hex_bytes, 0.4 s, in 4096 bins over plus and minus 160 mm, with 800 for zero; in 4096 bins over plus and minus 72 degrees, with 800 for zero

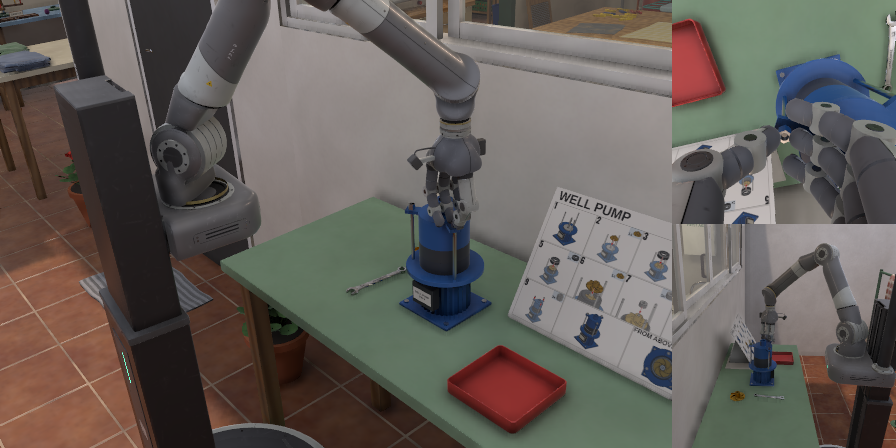R 193 627 1234, 0 100 -1, -36 1 93, 8, tips 0 -16 176, 30 10 177, 0 15 178, -30 10 177. Camera 891, -4 45 89, 100 8 0

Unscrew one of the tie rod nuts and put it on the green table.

8047FE7F77FD7FD7BDFFF800800800800800800800800800800800800
